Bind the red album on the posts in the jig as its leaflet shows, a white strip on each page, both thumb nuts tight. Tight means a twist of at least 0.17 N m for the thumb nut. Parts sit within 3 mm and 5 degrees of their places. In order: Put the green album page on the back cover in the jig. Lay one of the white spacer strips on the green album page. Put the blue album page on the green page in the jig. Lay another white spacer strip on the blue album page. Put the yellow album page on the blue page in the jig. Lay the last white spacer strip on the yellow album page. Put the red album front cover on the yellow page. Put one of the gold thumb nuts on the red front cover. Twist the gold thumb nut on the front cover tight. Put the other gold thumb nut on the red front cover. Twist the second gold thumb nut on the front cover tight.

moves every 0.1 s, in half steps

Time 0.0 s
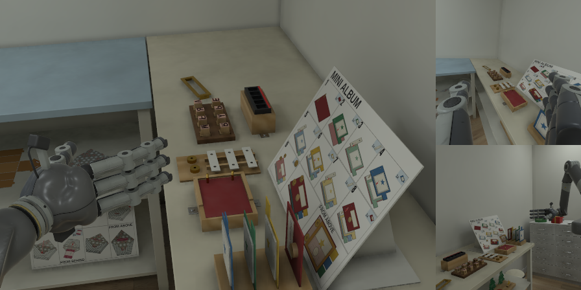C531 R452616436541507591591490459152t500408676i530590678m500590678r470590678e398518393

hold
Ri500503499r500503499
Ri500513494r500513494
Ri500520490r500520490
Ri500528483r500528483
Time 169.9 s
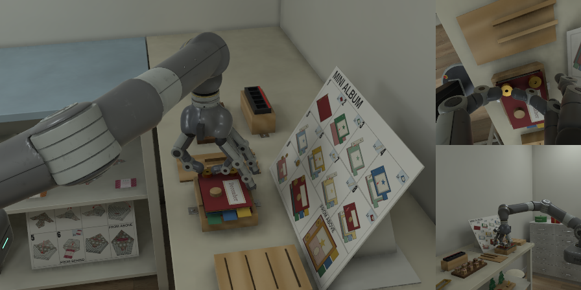C531 R489670504500600500598500481015t500477659i530600673m500515661r470601674e446597415

R498502499t500502499m500498499
R496504501500494500500t500499500m500501500r500501500
R496504501500468500500t500498500m500502500r500501500
R497504501500432500500t500496500m500503500e502502501
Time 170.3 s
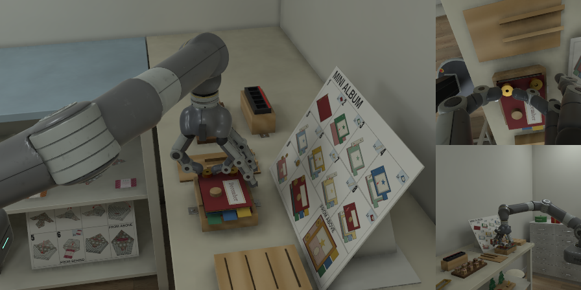C531 R488671504500600500600500498017t500476658i530600673m500517660r470602673e446597415

R497504501500410500500t500495500m500504500
R499502502500404500500t500497500i500508496m500507500r500507495e501500503
R499500502500404500500t500500499i500514492r500514491
R500500500500404500500i500516490r500516490e499498502
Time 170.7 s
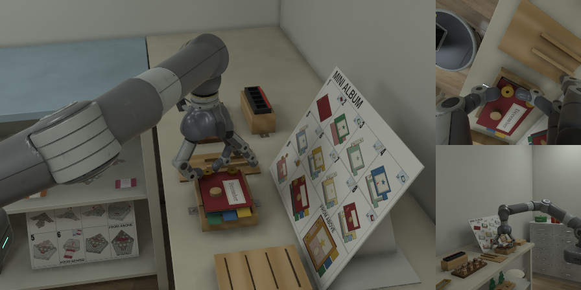C531 R488671505500600500576500565027t500473658i530610668m500524660r470611668e446597415

R500500500500404500500t500502500i500515490m500500499r500515489
R498498499500404500500i500511491r500509492e499498502
R498498499500404500500i500507494m500499500r500505496
R500500500501404498500r500503497e499498502
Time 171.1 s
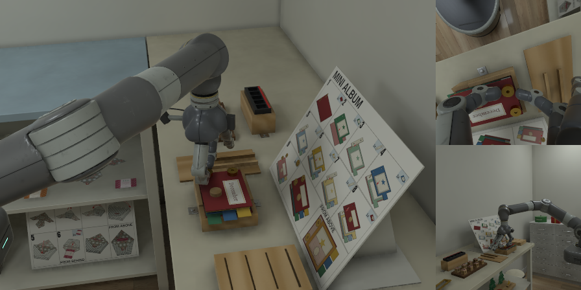C531 R488671505499600500511500599025t500475658i530623658m500523660r470619662e446596416

R500500500501404498500i500502498
R498500499498404499500r500505496e499498502
R498498499498406499500i500501499
R500500500500406500500e499500502
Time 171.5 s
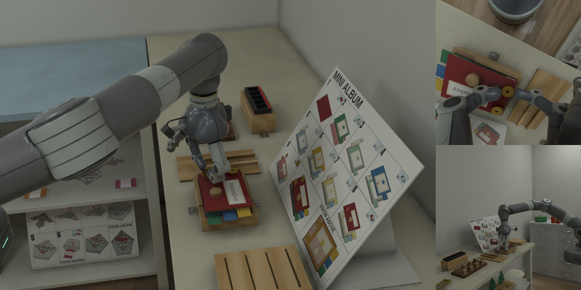C531 R488671505500600500442500581025t500475658i530624657m500523660r470621660e445595416

R500500500500404500500r500505496
R501500498500404500500e500500500
R498500499500406500500r500502498
R499500497500406500500e500500500
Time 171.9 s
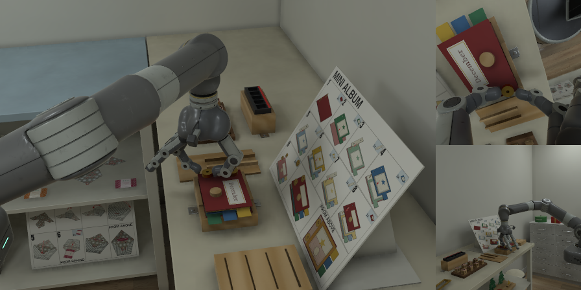C531 R488671505500600500405500530025t500475658i530624657m500523660r470625657e445595416

R501500498500404500500
R500500500500422500500
R500500500501462498500
hold
